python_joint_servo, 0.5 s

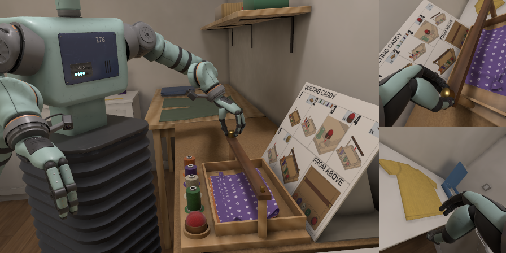R joints 2 22 9 140 42 -109 56, 400 -334 195, 25 -8 -97, 93 -26 26, 45, tips 13 10 105, 18 68 105, 3 68 105. L joints 24 61 -38 135 57 -101 102, 390 237 137, 1 -2 -100, -99 -12 0, 16, tips 13 -24 105, 18 -53 106, 3 -52 105. Torso joints 310. Base. Camera 793 -541 424, -56 78 -29, 82 57 -7
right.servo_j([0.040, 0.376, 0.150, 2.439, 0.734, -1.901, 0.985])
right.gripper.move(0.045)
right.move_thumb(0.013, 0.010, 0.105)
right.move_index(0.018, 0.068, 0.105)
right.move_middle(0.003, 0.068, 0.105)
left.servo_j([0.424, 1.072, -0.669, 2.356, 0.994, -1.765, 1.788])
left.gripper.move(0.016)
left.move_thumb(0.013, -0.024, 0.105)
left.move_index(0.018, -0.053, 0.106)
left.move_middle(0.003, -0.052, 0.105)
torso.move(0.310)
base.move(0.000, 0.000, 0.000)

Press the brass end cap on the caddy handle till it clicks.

right.servo_j([0.039, 0.376, 0.151, 2.439, 0.734, -1.900, 0.984])
left.servo_j([0.428, 1.076, -0.664, 2.362, 1.006, -1.773, 1.792])
left.move_index(0.018, -0.054, 0.106)
